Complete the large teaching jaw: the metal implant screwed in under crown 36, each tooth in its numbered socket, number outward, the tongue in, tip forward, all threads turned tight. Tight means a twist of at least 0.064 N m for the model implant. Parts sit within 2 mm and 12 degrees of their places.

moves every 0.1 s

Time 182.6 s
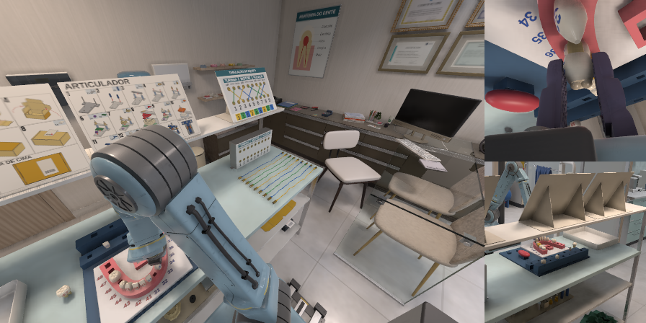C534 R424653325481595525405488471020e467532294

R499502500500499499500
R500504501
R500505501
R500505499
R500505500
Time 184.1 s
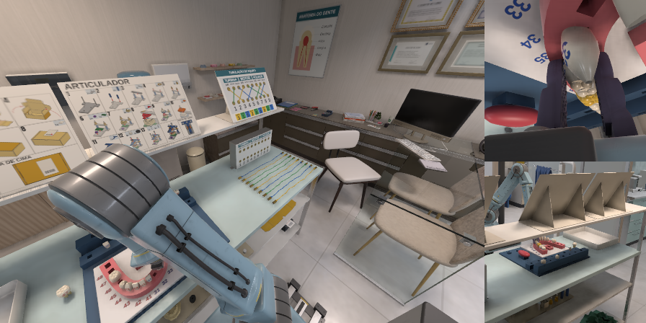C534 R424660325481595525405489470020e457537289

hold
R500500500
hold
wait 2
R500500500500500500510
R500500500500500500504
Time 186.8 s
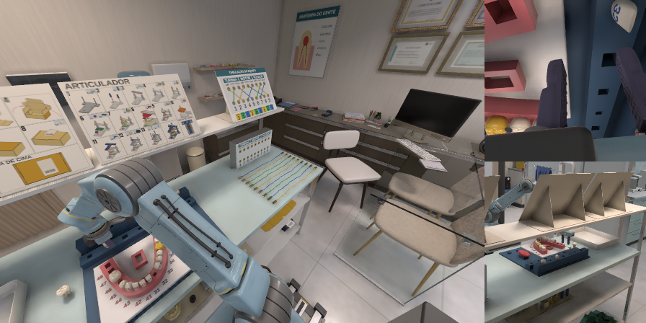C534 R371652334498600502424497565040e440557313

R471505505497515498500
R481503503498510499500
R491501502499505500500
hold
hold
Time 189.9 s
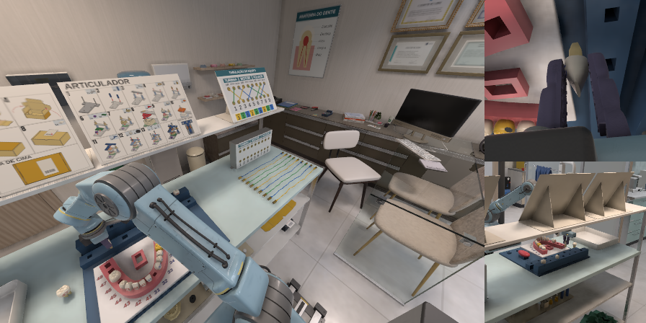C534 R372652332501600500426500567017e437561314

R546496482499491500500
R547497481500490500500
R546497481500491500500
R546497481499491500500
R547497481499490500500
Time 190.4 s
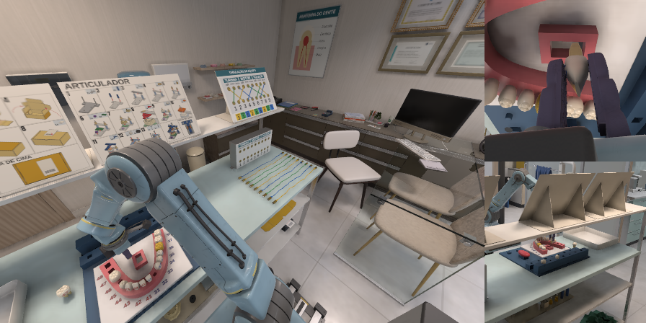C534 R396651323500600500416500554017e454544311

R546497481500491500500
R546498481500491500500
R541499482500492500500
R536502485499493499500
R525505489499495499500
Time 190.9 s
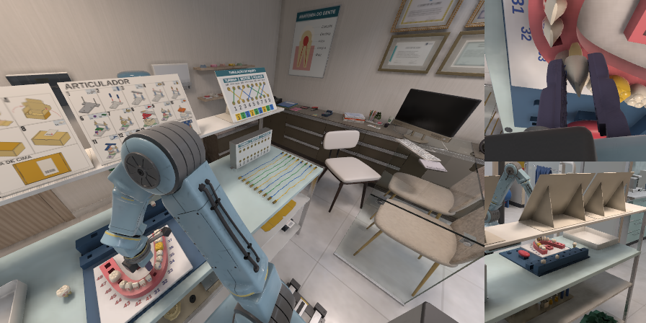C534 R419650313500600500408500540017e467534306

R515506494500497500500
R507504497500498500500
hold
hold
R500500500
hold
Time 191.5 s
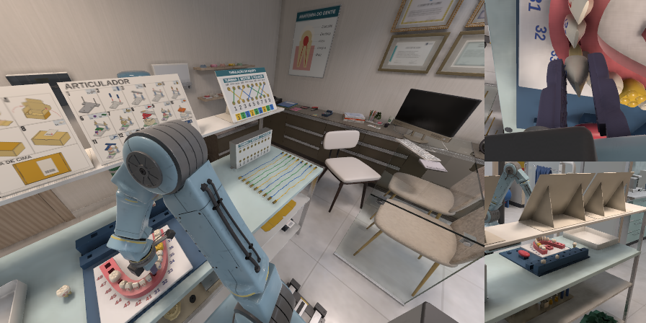C534 R423652311500600499407500537017e468534305

R500501500501500499500
R500502500
R499504499501501499500
R500505500
R500506500
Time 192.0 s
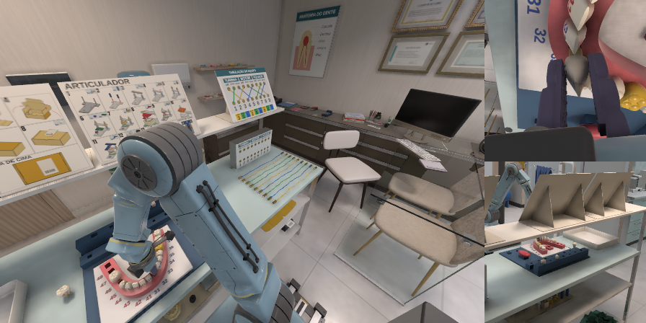C534 R423654311501600501407501538017e467534305

R500506500
R500506500
R500505500
R500505500
R500506500
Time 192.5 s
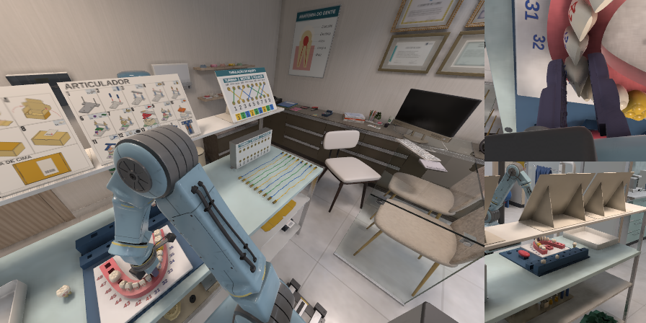C534 R423657311501600501407501538017e464536306

R500506500
R500506500
R500505500
R500504500
R500503500
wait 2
R500500500
hold
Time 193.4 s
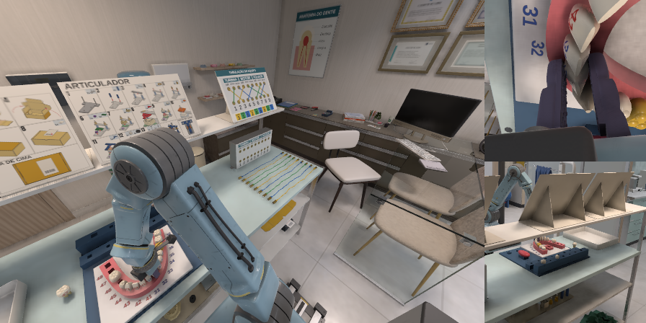C534 R423659311501600501407501538017e462537306

hold
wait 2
R500500500500500500510
R500500500500500500504
hold
hold
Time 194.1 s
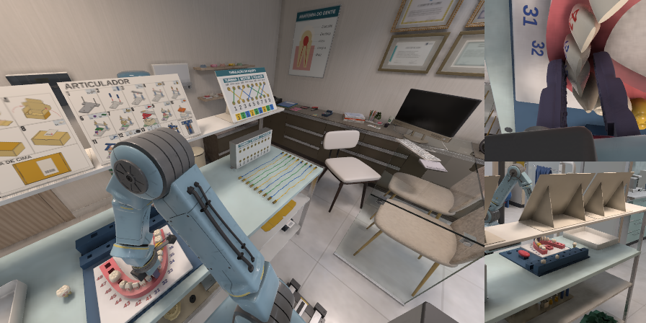C534 R423659311501600501407501538022e462537306

R500500500500500500503
hold
R501497500
R501490500
R499481503
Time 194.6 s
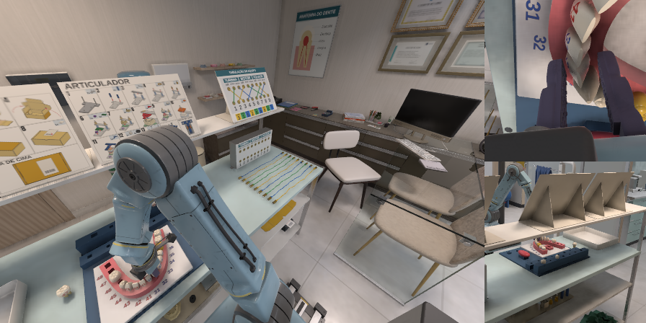C534 R424656311501600501407501538025e464536306

R496473508501502500500
R491473519503504500504
R485479532505505499500
R481489542506507498505
R480497546506508499500
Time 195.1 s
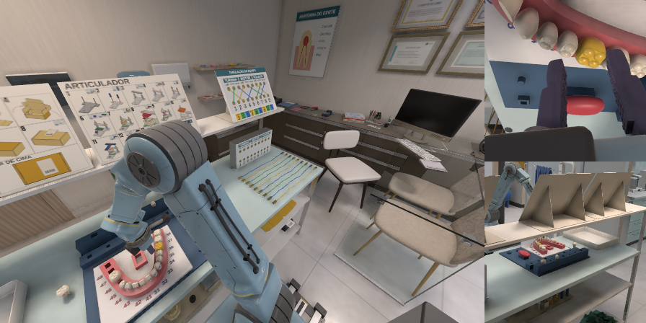C534 R416646327503600508411499547031e468534306

R480502545507508500503
R479504545507508499500
R478505546507508499503
R480505546507508500500
R480504546507508501503
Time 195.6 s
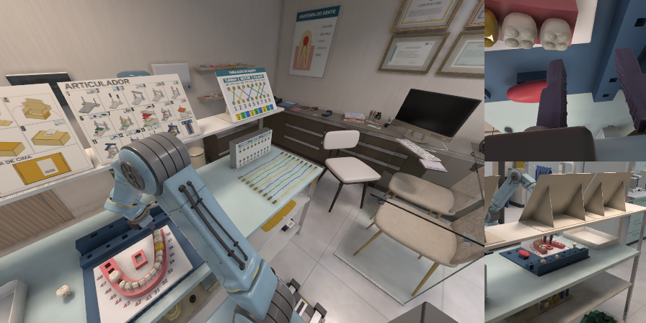C534 R405648352506598520420493559039e457543314

R479504546508508501500
R479504546508508500503
R478504546508507501500
R480504543507507501500
R483503538506506501500
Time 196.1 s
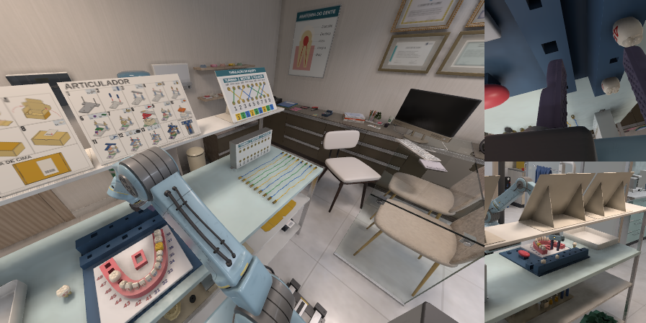C534 R394649377509595531429484569043e447555322

R485503530505505501503
R490502522504503501500
R494501512502502501500
hold
hold
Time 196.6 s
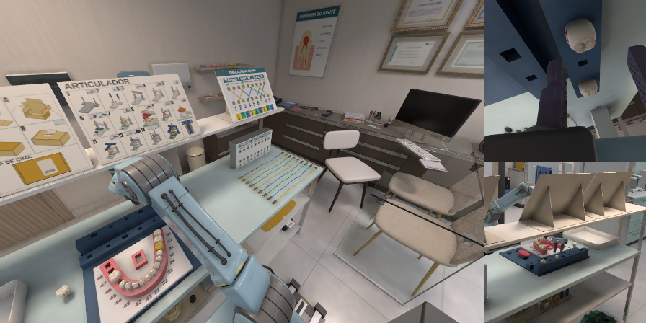C534 R390650385509593535433480571046e442562326

R500499500
hold
R499501501499500499495
R499503501496499497500
R498507501494499495486
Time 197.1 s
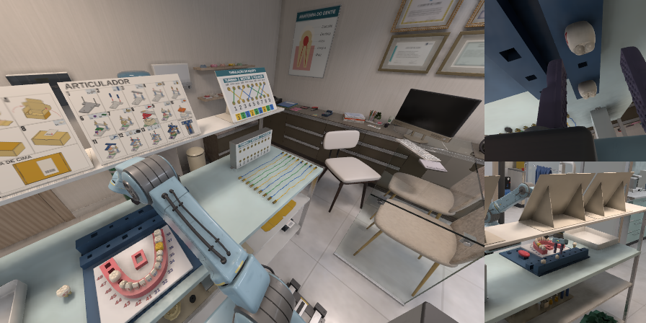C534 R390651385512594531432485571039e442564327

R497510501492499494500
R497513501492499494495
R499514502
R499511501499500499496
R498505501
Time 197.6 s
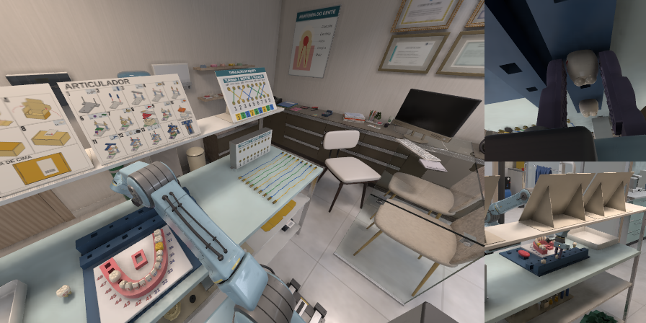C534 R389657386518596523430495572025e439572332

hold
hold
R500500500500500500475
hold
hold
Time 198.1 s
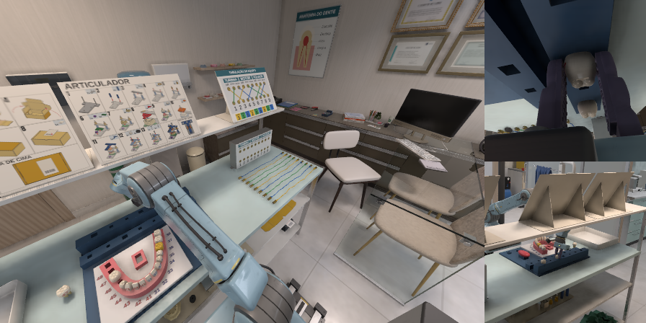C534 R388657386518596523430495572022e439572332

hold
hold
hold
R500494500
R500488500501500501500
R501485498506500506500
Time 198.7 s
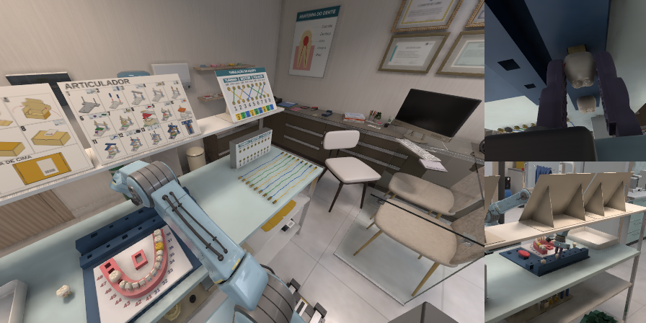C534 R388655386517596524430495572022e439571331

R502486496511501511500
R503489489513503514500
R503494481511507514500
R503496466504514509500
R503496454496520504500
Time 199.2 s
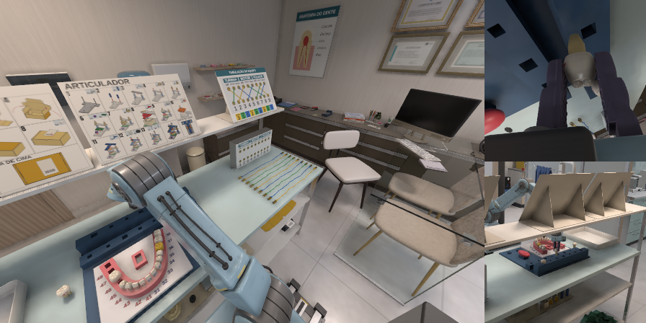C534 R390650377501592540443468576022e443556318

R503495449492522502500
R503495448491523501500e499490476
R503495447491523500500e498492476
R503495447492523499500
R504495447492524498500
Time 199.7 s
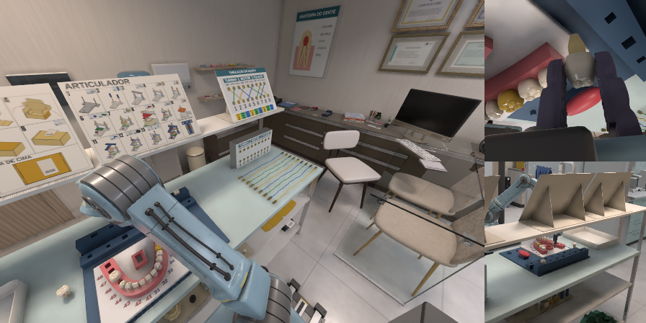C534 R392647349513597523482480596022e443551305

R503495447492524497500
R503495447493523496500
R503495446494523495500
R503496447495523494500
R502499448495523494500
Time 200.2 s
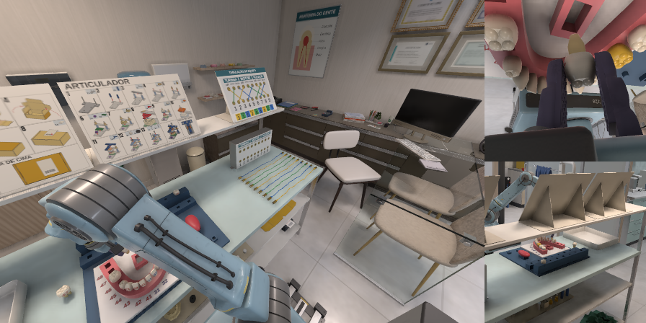C534 R394645320526597504525490596022e443549294

R502508455496519494500
R501516464497515495500
R500518478498510497500
R500516490498504498500
R501509497499501499500
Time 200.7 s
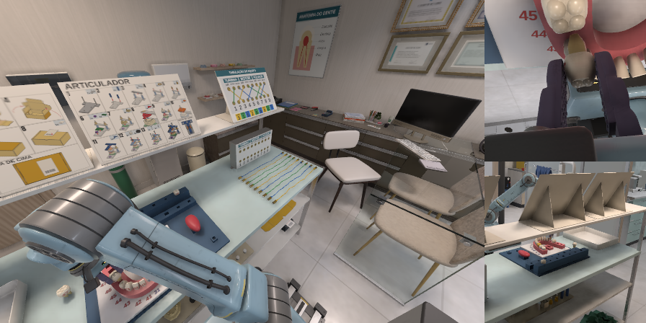C534 R394651304532594493546491588022e438552289

hold
R500500500
hold
hold
hold
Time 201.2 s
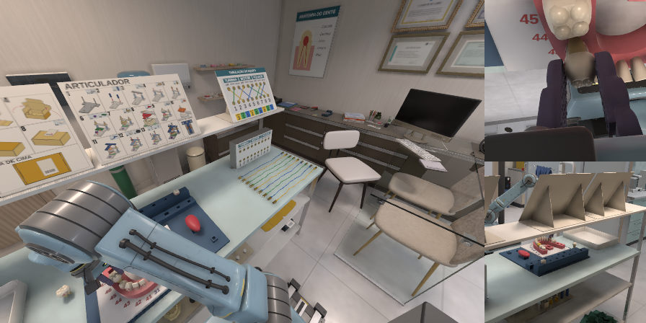C534 R394652304533594492546491588022e438553289

R500500500499499500500
R500501500498498501500
R500503500499498501500
R500505500
R500506499
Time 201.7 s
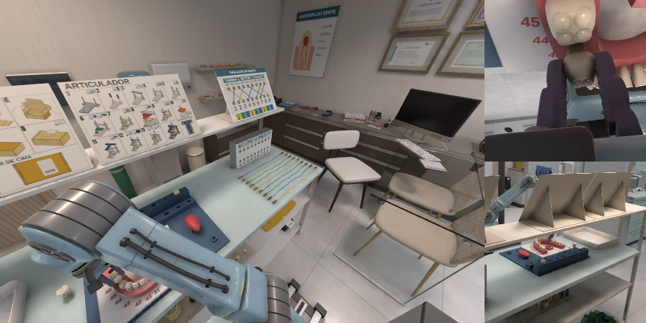C534 R394654304532594492544493589022e438553290

R500505500
R500505500
R500506500
R500506500
R500506500
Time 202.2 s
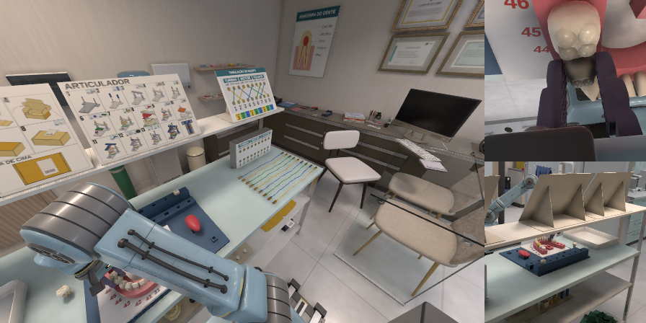C534 R394657304532595492544493590022e436554290

R501506500
R501506500
R500505500
R500504500
hold
hold
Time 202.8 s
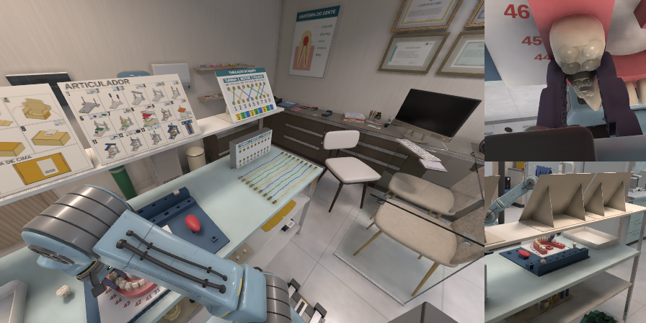C534 R394659304532594492544493589022e435556290

hold
R500501499
hold
hold
R500501500499500500510
R500501500499500500504
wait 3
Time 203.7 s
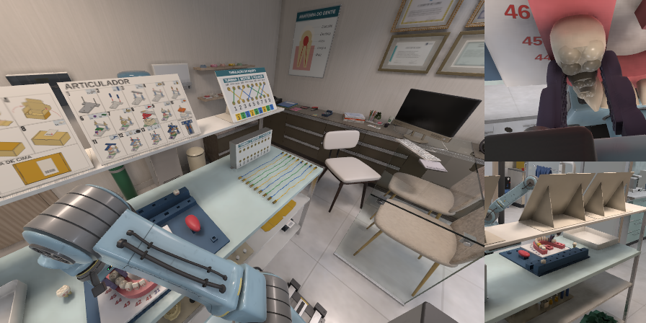C534 R394659304532594491544494589026e435556291

hold
R500500499500500500503
hold
R499497499
R499489499
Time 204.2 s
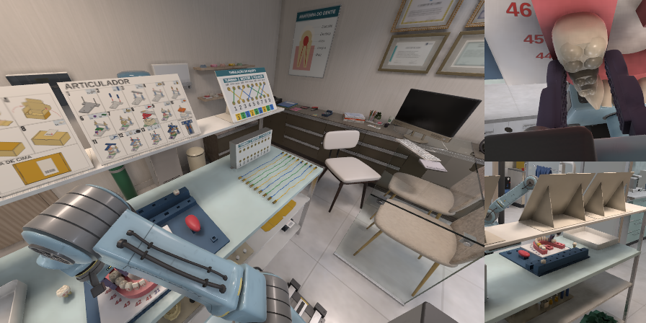C534 R394658303532594491544493589029e435556290

R500482505501500501500
R503476516502501502500
R505479530503503504504
R506487542504504506500
R507494549505505506506
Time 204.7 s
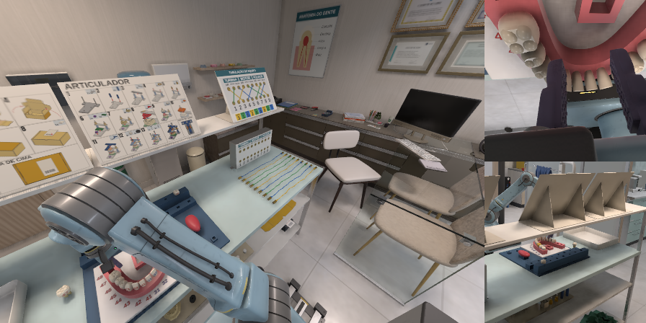C534 R396649318525597495549492587035e442550294

R508499551505505506500
R508501552505505507500
R507501552505505507500
R508501552504505507505
R508501551504505507500
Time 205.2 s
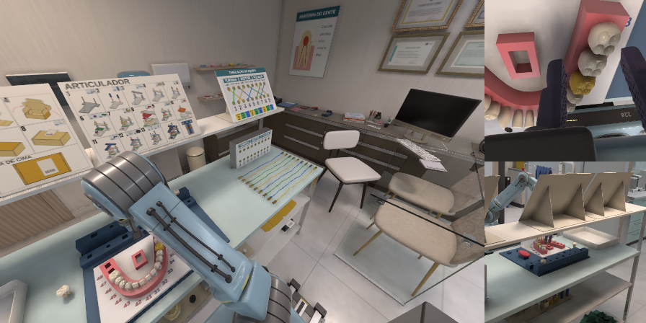C534 R400649346512599501558492581041e445549306

R508501552505506508503
R507501551504506508500
R507501550504505507500
R507502552504505507500
R507501551504505508505
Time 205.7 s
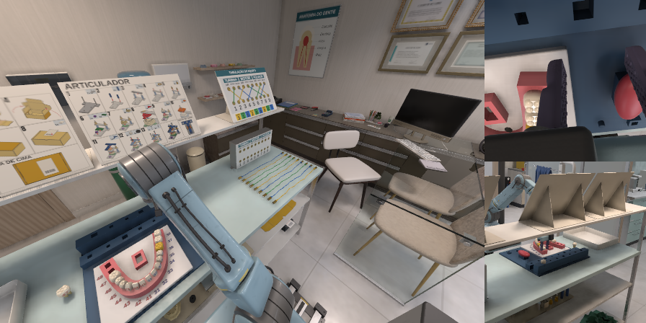C534 R404650375498600508567495574046e449552320

R508501551504505508500
R508501547503505507500
R507501543503504507500
R505501535502504506503
R503500525502503504500
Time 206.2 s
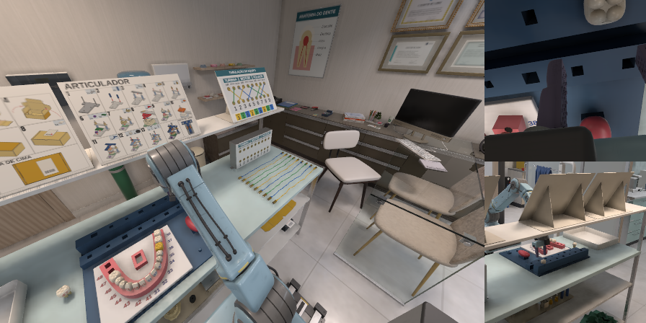C534 R407650398487598514573500568052e454557334

R502500515501502502500
hold
hold
hold
R498501502500500500496
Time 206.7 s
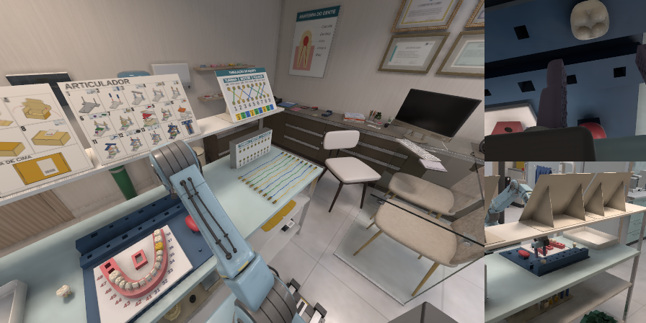C534 R408650400486598514574501567052e455558336

R496502506500500500489
R495504509
R494506510500500500492
R495509509
R496511507
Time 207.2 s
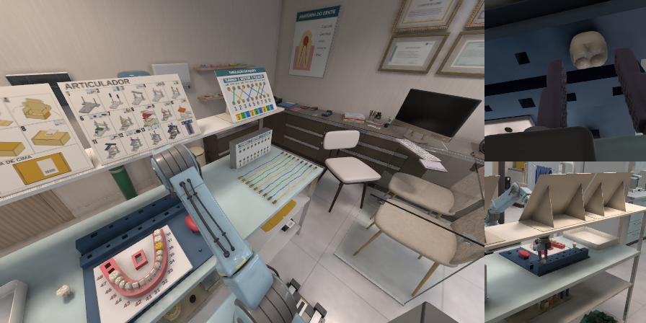C534 R405654405486598514574501567037e453563339

R498511504
R499510501500500500495
R501507500
R501502501
hold
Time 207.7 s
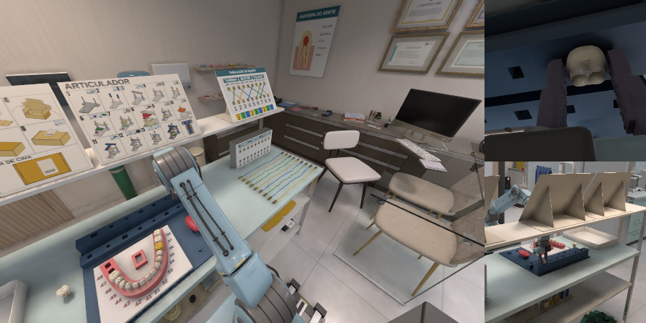C534 R405657406486598514574501567032e452566341

hold
R501500500500500500469
hold
hold
hold
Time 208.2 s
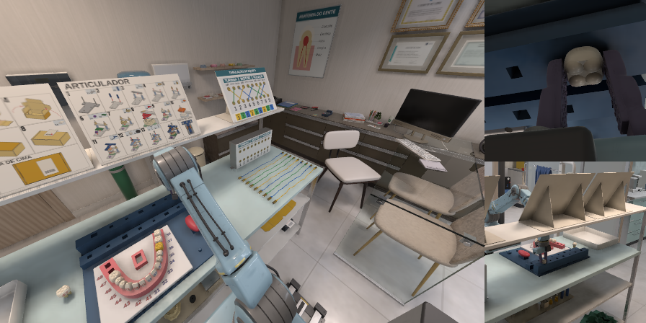C534 R405657406486598514574501567028e452566341

hold
hold
R499494499500500501500
R499488499501500502500
R501482498506500505500
R501481494509501509500
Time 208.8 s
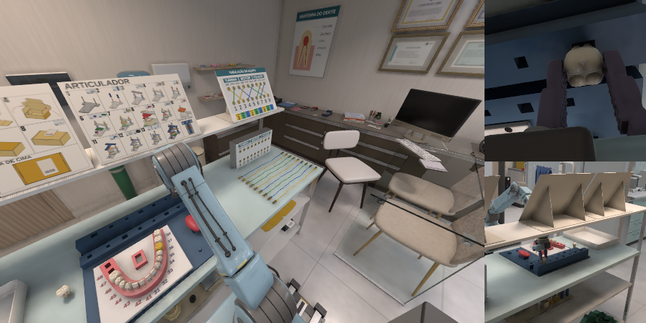C534 R405652405481596520574501567028e454562339

R496482482505508507500
R488488468499515502500e485486466
R481495457496519499500
R480499453495522499500
R481501452495523499500
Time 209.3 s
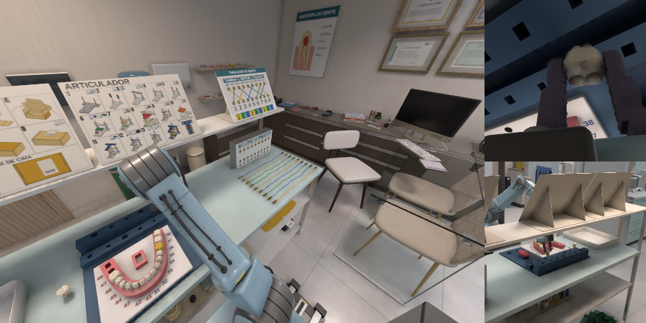C534 R398648385485596523592505540028e448554321

R481501452495523499500
R481501452496523499500
R480501452497522499500
R480502452497522499500
R480501450497523499500
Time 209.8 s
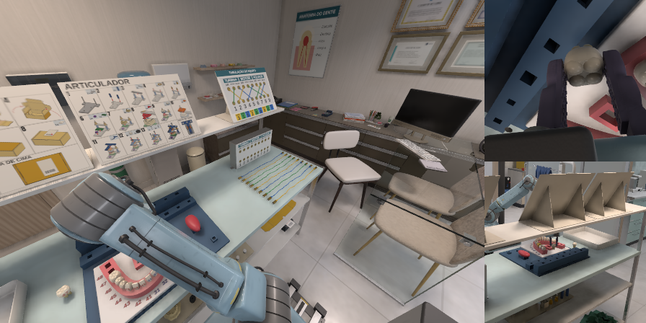C534 R387648358497598520600504497028e437556299

R481501452498523499500
R481501451499524499500
R481502452500523498500
R480502452500523498500
R482503456500521499500
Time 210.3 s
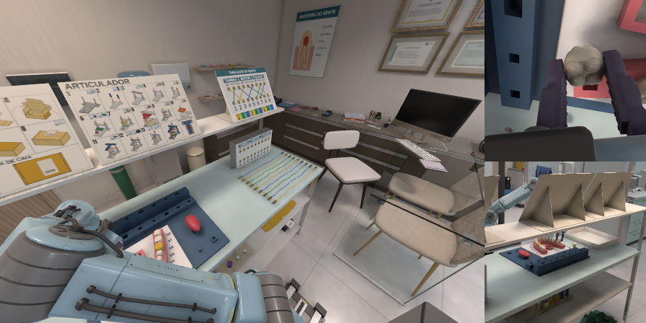C534 R377649332508598518589501454028e429563277

R485504462500518499500
R489507474500512499500
R493508484500508499500
R497505492
hold
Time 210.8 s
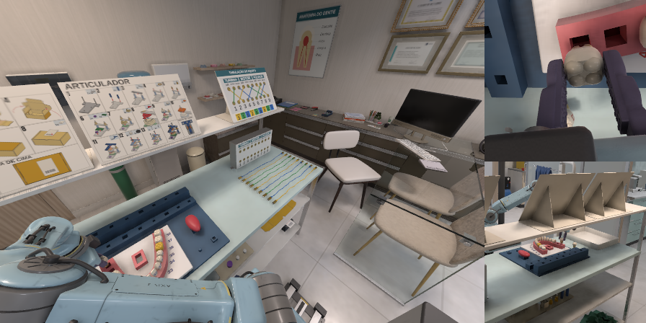C534 R373652321513598517579500439028e426569268

hold
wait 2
R500501502499500501500
R500503502498501501500
R500504502498501501500
R500505501
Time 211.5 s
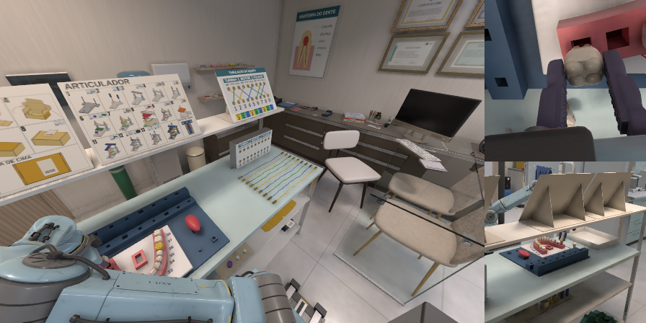C534 R373653322512598514579499439028e426569270

R500505500
R500506499
R500506500
R500506500
R500505500
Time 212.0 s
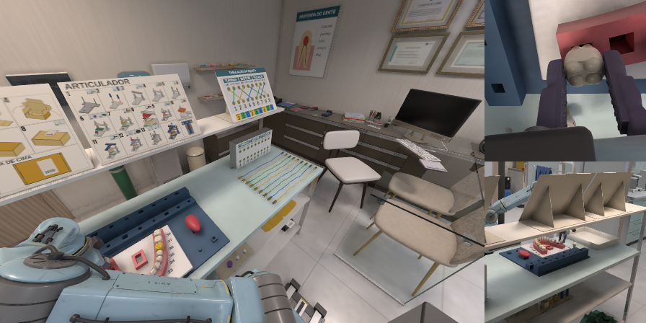C534 R373656322512598514579499438028e425570270

R500505500
R500506500
R500506500
R500505500
R500505500
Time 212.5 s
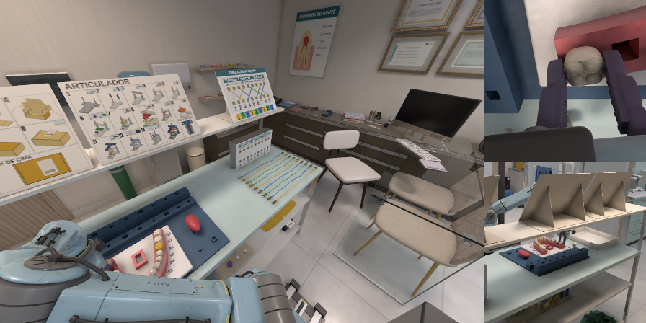C534 R373659322512598514579499438028e424572270

hold
hold
hold
R500500500
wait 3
R500500500500500500510
R500500500500500500504
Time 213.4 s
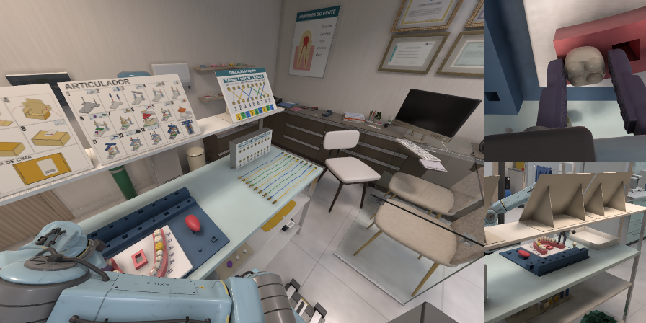C534 R373660322512598514579499438036e424572270

R500501500500500500503
R499502501
R499499501
R499491500500499500500
R499485499499494499500
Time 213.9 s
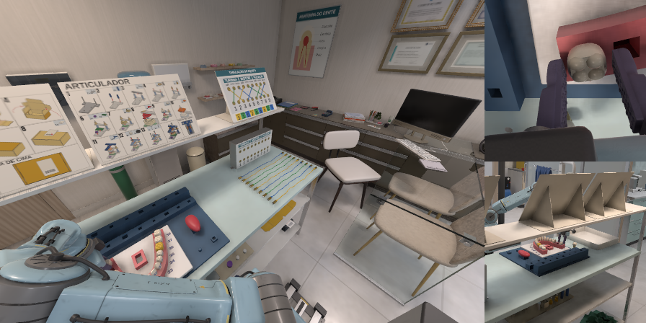C534 R372658322512598514579499439035e424571270

R497486496497484498500
R495490494496474497503
R494494493496468497500
R494498492495466497503
R494500492495465497500
